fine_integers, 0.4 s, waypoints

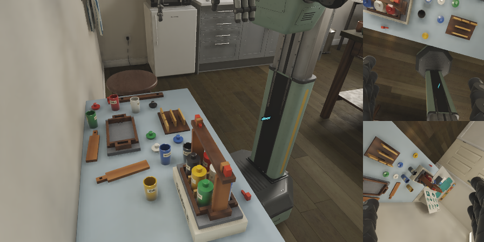R 431 -231 446, 1 75 -66, -59 54 60, 126, tips 0 -75 145, 23 74 147, 0 74 147, -23 74 147. L 448 186 509, 0 0 -100, 0 -100 0, 126, tips 0 76 145, 23 -74 147, 0 -74 147, -23 -74 147. Base. Camera 908 814 657, -37 -74 -57, -90 44 0
43134,-23072,44583,-8128,25120,11300,12610,0,-7533,14508,2303,7363,14674,0,7363,14674,-2303,7364,14674,44807,18631,50858,-31399,-9,34,12610,0,7575,14485,2303,-7409,14652,0,-7409,14653,-2303,-7409,14653,0,0,0

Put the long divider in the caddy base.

39961,-14031,45927,-14101,23640,9717,12610,0,-7528,14510,2303,7360,14675,0,7360,14675,-2303,7360,14675,44799,18662,50852,-31414,-7,15,12610,0,7576,14485,2303,-7409,14653,0,-7409,14653,-2303,-7409,14653,0,1,0
